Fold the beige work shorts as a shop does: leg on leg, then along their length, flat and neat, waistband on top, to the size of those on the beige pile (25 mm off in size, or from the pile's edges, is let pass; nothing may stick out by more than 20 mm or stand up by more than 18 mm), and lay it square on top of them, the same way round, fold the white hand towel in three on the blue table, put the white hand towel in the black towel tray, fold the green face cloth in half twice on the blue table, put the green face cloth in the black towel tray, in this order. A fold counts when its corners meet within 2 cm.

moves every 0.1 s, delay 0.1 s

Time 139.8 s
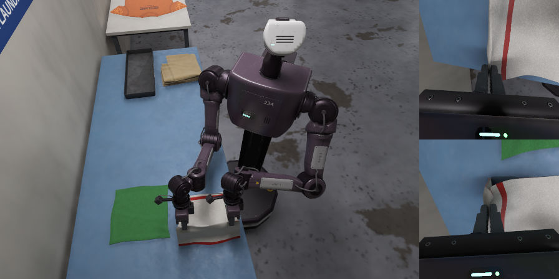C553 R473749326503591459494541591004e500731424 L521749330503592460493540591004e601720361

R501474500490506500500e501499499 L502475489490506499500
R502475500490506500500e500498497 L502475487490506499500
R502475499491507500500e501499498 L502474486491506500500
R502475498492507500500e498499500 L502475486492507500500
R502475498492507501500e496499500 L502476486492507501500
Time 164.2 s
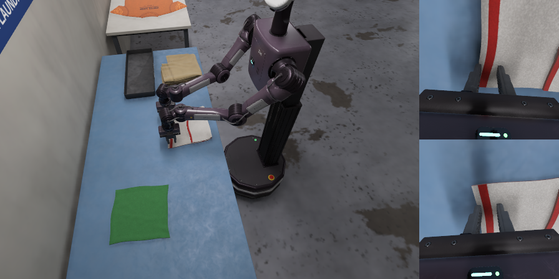C553 R434776500500600500598500521026e513716534 L444776454500600500598500521027e534719455

hold
R501502501
hold
R501503501
R501503501500500500492 L501503500500500499496
hold
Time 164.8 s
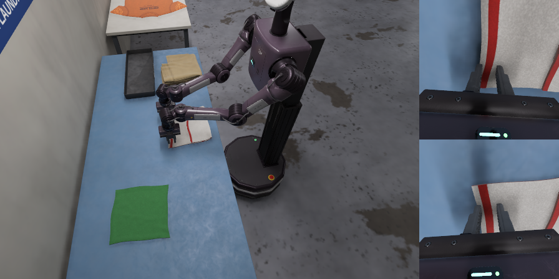C553 R434776500500600500598500521026e513715533 L444776454500600500598500521021e534719456

R501502501500500500492
hold
R501503501
hold
R501503501500500500495 L502503500500500500492
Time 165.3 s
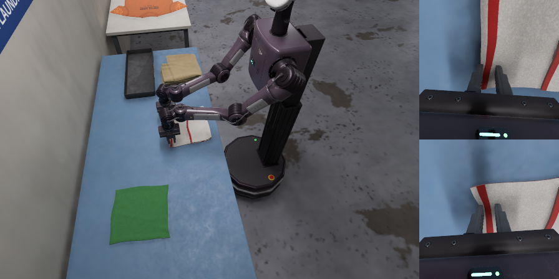C553 R434776500500600500598500521019e513715533 L444776454501600500598499521021e533719456

hold
R502503501500500500492
R502502501500500500492 L501503500
R501499500500500500508 L501500500
hold
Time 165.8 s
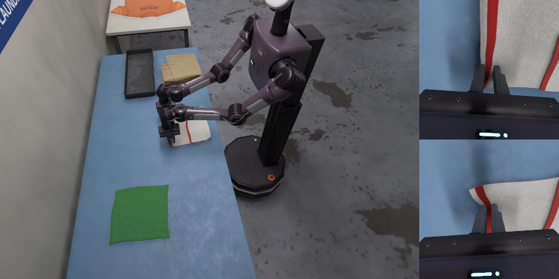C553 R434776500499600500598501521007e513715533 L444776454500600500598499521014e533719456

R501500501 L501500500
hold
L501500500500500500503
hold
R502501501 L501501500
